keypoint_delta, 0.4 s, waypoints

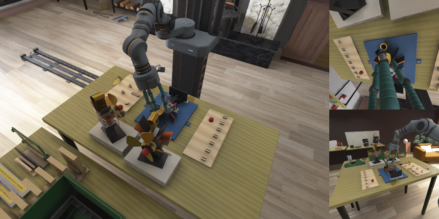R -20 650 614, 29 94 -19, -96 29 -2, 52. Base. Camera 745, 1 73 69, 100 -1 0

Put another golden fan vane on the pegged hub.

R496488506504499500496501500 B500500500
